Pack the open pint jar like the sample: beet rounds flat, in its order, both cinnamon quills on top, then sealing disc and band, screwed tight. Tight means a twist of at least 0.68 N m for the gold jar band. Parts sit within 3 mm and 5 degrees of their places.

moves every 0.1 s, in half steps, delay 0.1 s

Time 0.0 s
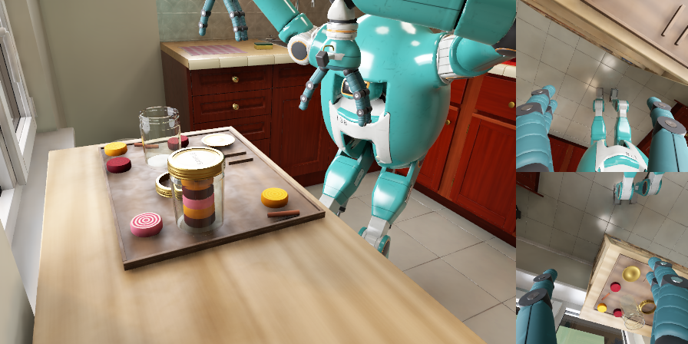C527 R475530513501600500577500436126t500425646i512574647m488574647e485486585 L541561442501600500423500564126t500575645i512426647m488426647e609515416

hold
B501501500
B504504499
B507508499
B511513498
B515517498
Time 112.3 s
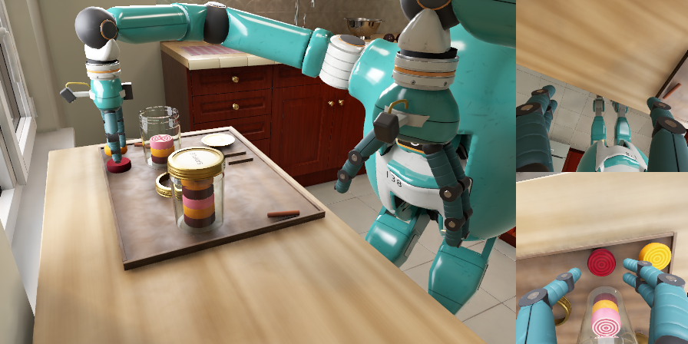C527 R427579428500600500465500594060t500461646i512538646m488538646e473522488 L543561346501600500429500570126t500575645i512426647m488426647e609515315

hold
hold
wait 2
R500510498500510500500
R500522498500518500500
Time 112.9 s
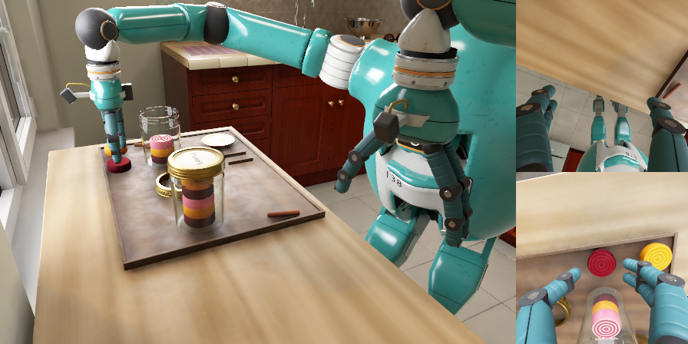C527 R427580428500600500466500594060t500461646i512538646m488538646e473522488 L543561346501600500429500570126t500575645i512426647m488426647e609515315

R500530498500516500500
R498530500500512500500t500504500i500496500m500496500
R500522500i500497500m500497500
R500514500t500512498i500491499m500491499
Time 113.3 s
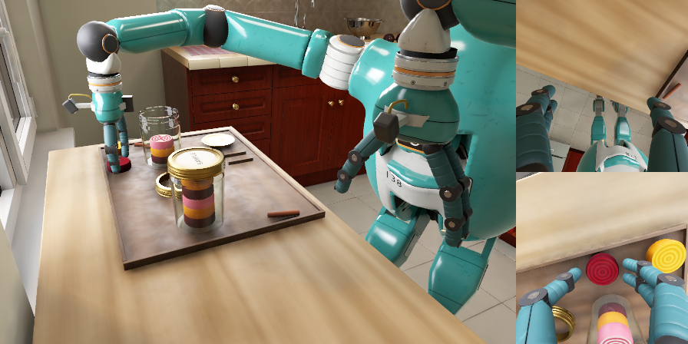C527 R427586428500600500477500597057t500462646i512536646m488537646e472524487 L543561346501600500429500570126t500575645i512426647m488426647e609515315

R500508500t500503500i500498500m500498500
Rt500510498i500492499m500492499
Rt500497501i500502501m500501501
Rt500503501i500497501m500497501
Rt500504500i500498500m500497500
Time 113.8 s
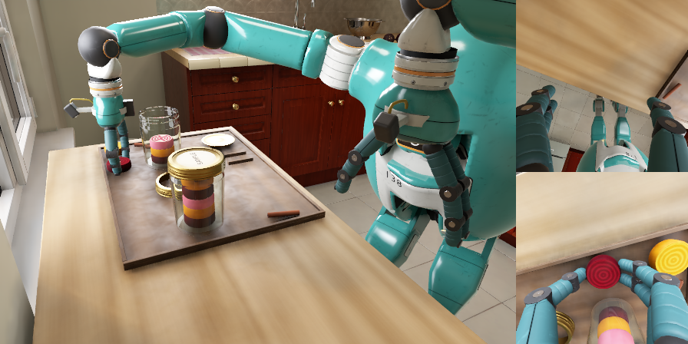C527 R427587428500600500477500597045t500469645i512531646m488531646e472525487 L543561346501600500429500570126t500575645i512426647m488426647e609515315

Rt500515496i500489498m500489498
Rt500524492i500482495m500482495
Rt500523492i500481495m500481495
Rm500481495
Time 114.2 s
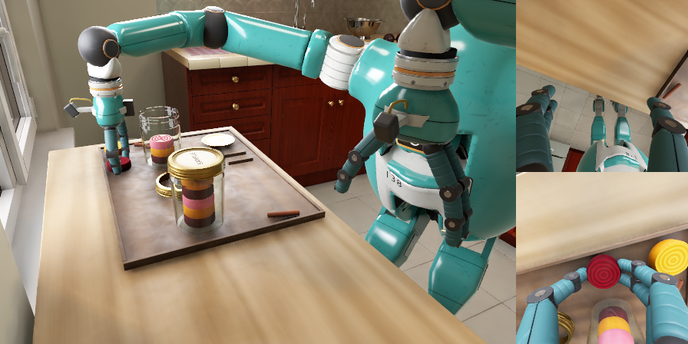C527 R427587428500600500477500597039t500473645i512529646m488529646e472525487 L543561346501600500429500570126t500575645i512426647m488426647e609515315

Rt500520494i500483496m500483496
Rt500518494i500485496m500485496
Rt500516495i500486497m500486497
R500496500t500515496i500488497m500488497
R500482500t500514496
R500464500502498502500t500513496i500489497
R502444500504496501500m500489497e502478491
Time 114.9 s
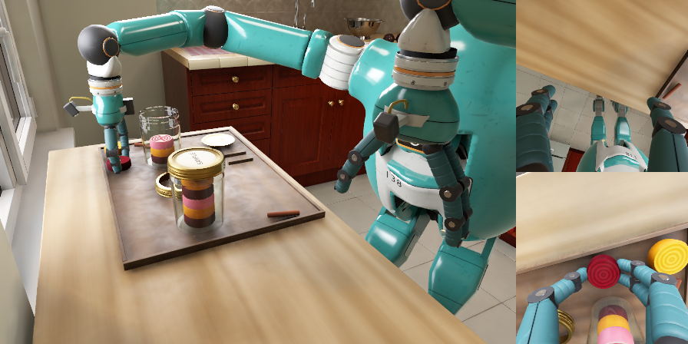C527 R427586428500600500477500597038t500473645i512528646m488528646e472524488 L543561346501600500429500570126t500575645i512426647m488426647e609515315

R504430499506492501500
R508418501506490501500
R515412503506490501500
R526412507509490502500
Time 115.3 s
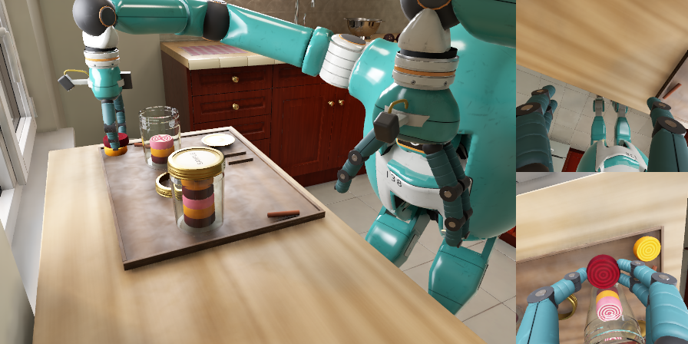C527 R428571428499600504472496596038t500473645i512528646m488528646e473520486 L543561346501600500429500570126t500575645i512426647m488426647e609515315

R535416512509490502500
R548426518507490503500
R559438522506488501500
R566464525508490501500
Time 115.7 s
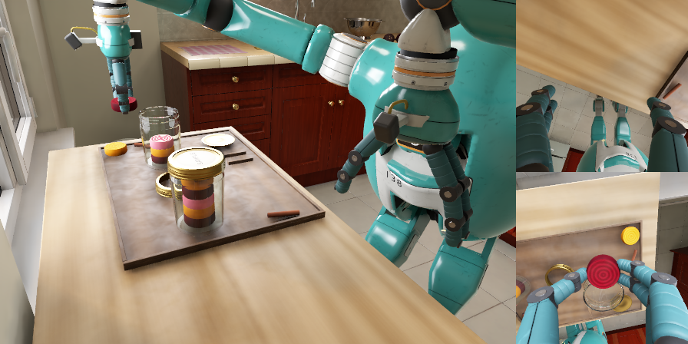C527 R435553431496600509465491593038t500473645i512528646m488528646e475514488 L543561346501600500429500570126t500575645i512426647m488426647e609515315

R563492523506492501500
R543516514504494501500
R521530506504496499500
R509530502e504500509
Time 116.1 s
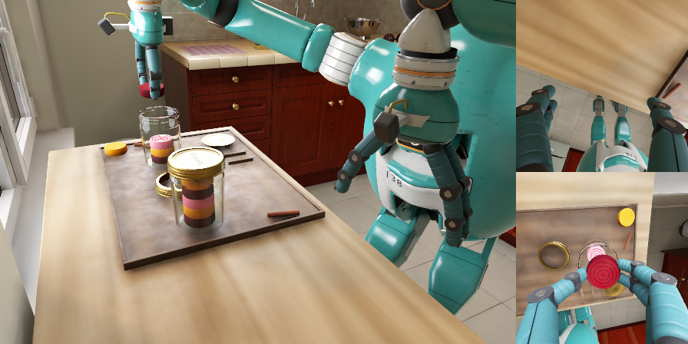C527 R448549436493599513459486590038t500473645i512528646m488528646e477514495 L543561346501600500429500570126t500575645i512426647m488426647e609515315

R502518502
R500506500
hold
hold
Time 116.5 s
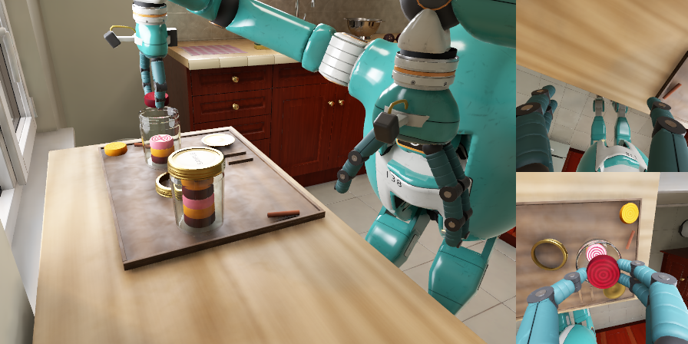C527 R449554436494599514458485589038t500473645i512528646m488528646e478514496 L543561346501600500429500570126t500575645i512426647m488426647e609515315

hold
hold
R502508498
R503516495
R503514495
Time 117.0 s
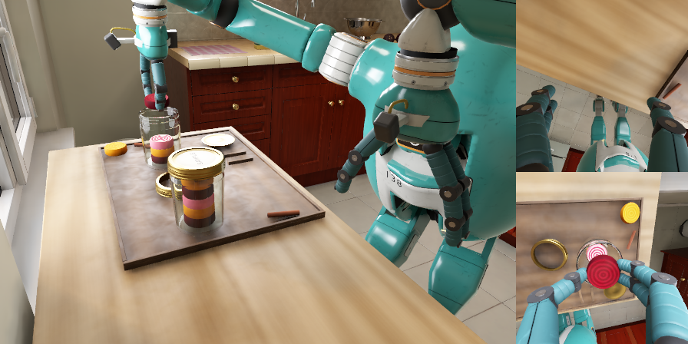C527 R449555436494599514458485589038t500473645i512528646m488528646e478514496 L543561346501600500429500570126t500575645i512426647m488426647e609515315

hold
R500502500
Rt500510497i500492498m500492498
Rt500504499i500497499m500497499
Rt500499500i500501500m500501500
Rt500498500i500502500m500502500
Rt500497500i500503500m500503500
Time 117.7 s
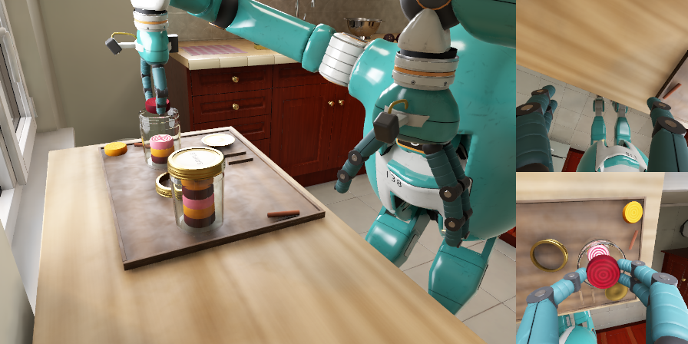C527 R449556436494599514458485589041t500471645i512529646m488529646e478514496 L543561346501600500429500570126t500575645i512426647m488426647e609515315

Rt500496500i500504500m500504500
Rt500491500i500508500m500508500
Ri500506500m500506500
hold
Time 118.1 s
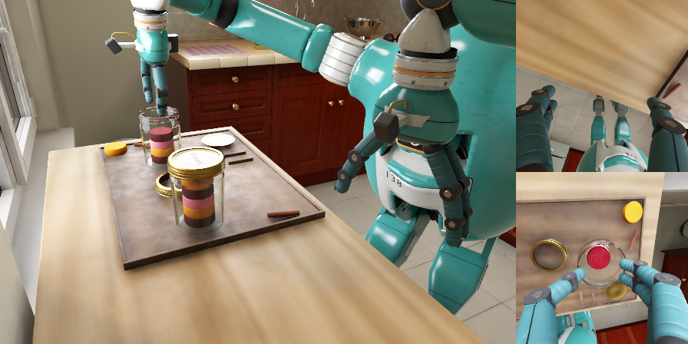C527 R449556436494599514458485589050t500467645i512533646m488534646e478514496 L543561346501600500429500570126t500575645i512426647m488426647e609515315

Rt500498500i500502500
hold
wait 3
R500494500t500502500i500499500m500499500
R498488500500496500500t500507500i500495500m500495500
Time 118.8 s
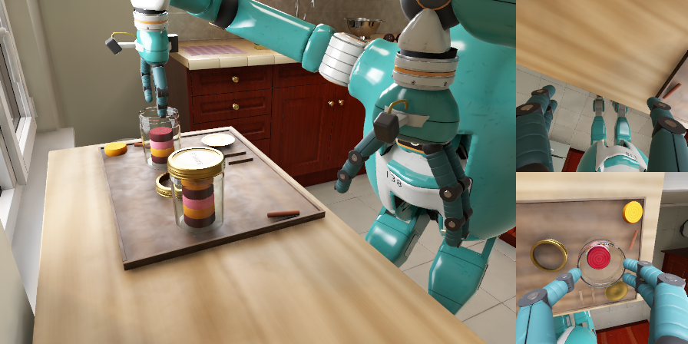C527 R449556436494599514458485589059t500461645i512538646m488537646e478514496 L543561346501600500429500570126t500575645i512426647m488426647e609515315

R496482503498482500500t500503500i500498500m500498500
R494478503498466500500t500508499i500493500m500493500
R489476506498450500500t500498500i500500501m500501500
R481478510500438498500i500501500m500501500
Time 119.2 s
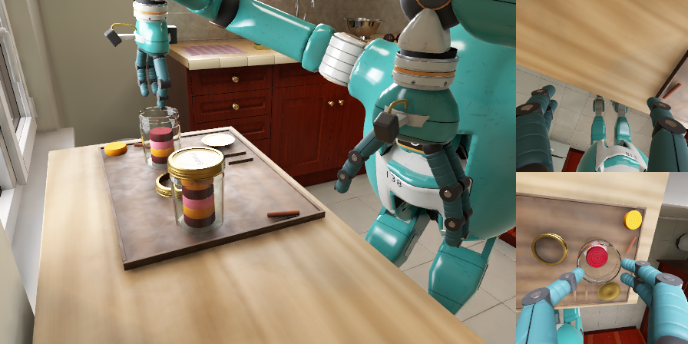C527 R448552436492599511442486580049t500467645i512534646m488533646e478514497 L543561346501600500429500570126t500575645i512426647m488426647e609515315

R476484513500432498500
R472492515500430498500
R472496515500432498500
R472498513500432498500
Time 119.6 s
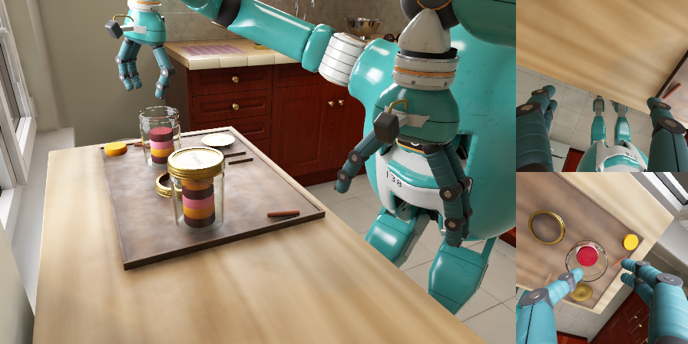C527 R443549439489599505410488542054t500464645i512535647m488535646e479514500 L543561346501600500429500570126t500575645i512426647m488426647e609515315

R472500513500430498500
R470502516499430496500
R470506516499432496500
R472508513500430498500e503498506
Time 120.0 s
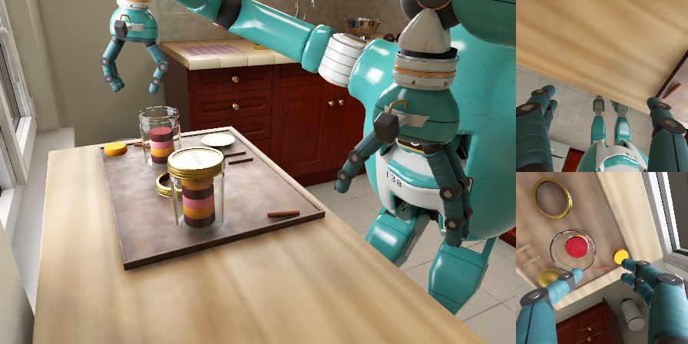C527 R436549442490600499401490491054t500464645i512536647m488535646e480515502 L543561346501600500429500570126t500575645i512426647m488426647e609515315

R472510513502430498500
R472510513502432498500
R474514511502432500500
R474514511502430500500
